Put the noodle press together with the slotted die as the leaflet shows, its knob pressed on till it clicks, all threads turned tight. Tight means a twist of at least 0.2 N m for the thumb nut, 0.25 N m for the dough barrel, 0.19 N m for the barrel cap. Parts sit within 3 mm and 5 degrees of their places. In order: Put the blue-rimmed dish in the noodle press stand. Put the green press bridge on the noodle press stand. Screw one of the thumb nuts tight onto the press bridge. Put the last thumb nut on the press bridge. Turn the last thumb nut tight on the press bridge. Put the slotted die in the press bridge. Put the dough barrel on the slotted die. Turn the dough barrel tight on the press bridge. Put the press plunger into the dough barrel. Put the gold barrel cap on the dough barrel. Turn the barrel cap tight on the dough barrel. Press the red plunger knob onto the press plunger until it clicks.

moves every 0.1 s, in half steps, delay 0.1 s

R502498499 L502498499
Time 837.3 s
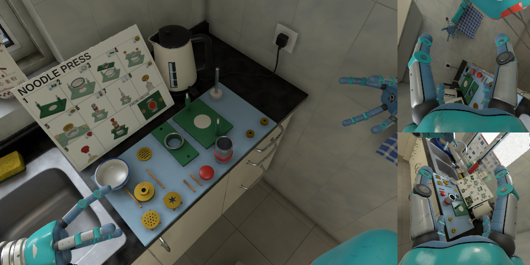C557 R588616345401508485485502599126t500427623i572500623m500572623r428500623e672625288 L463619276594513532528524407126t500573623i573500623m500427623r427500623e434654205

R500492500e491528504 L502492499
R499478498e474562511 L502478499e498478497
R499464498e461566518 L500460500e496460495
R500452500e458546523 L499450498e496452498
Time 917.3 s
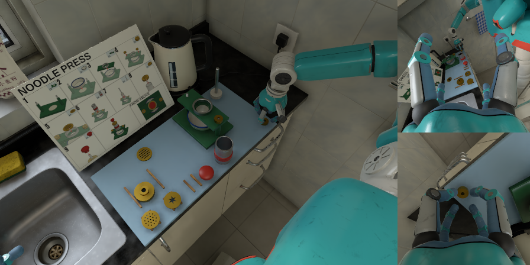C557 R556678384498600505423496564035t500476623i524500623m500524623r476500623e618597356 L438608254580513558559466427126t500573623i573500623m500427623r427500623e424642171

hold
hold
hold
hold
R500500500
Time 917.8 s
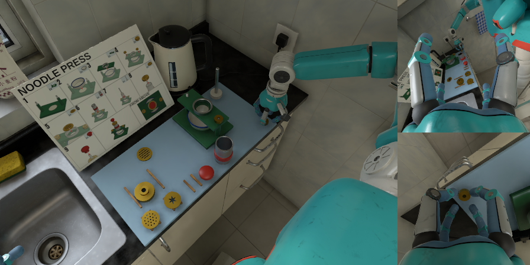C557 R557679384500600500417500556035t500476623i524500623m500524623r476500623e617598357 L438608254580513558559466427126t500573623i573500623m500427623r427500623e424642171

hold
hold
R502498499
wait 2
R500500503
R499502506
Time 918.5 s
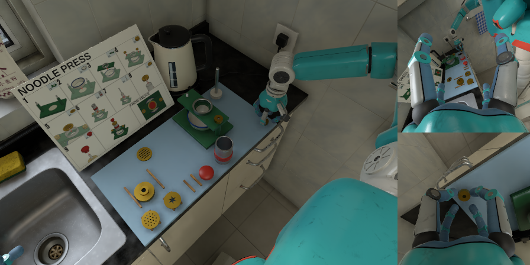C557 R557680384500600500417500556035t500476623i524500623m500524623r476500623e617599357 L438608254580513558559466427126t500573623i573500623m500427623r427500623e424642171

R499504508
R499506508
R499510506
R501514502502500499500
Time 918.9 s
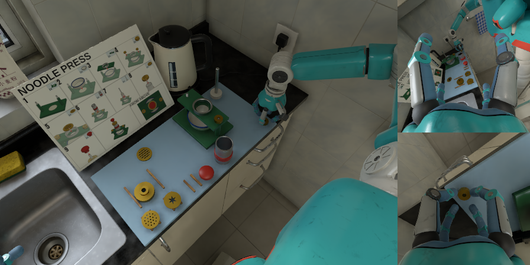C557 R557681386500600500417500556035t500476623i524500623m500524623r476500623e616600357 L438608254580513558559466427126t500573623i573500623m500427623r427500623e424642171

R502518499
R500520497
R499518498
R500512500t500504500i495500500m500496500r504500500
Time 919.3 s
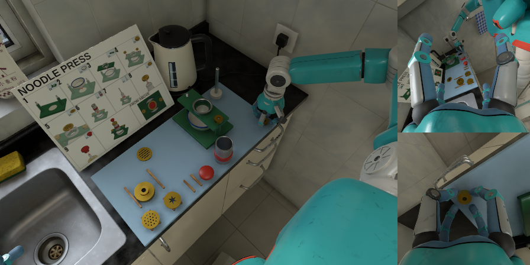C557 R557685386500600500417500556035t500476623i524500623m500524623r476500623e616603357 L438608254580513558559466427126t500573623i573500623m500427623r427500623e424642171

R500506500t500505500m500495500r505500500
R502504499i494500500r505500500
Rt500505500i494500500m500495500r505500500
Rt500499500i494500500m500495500r505500500
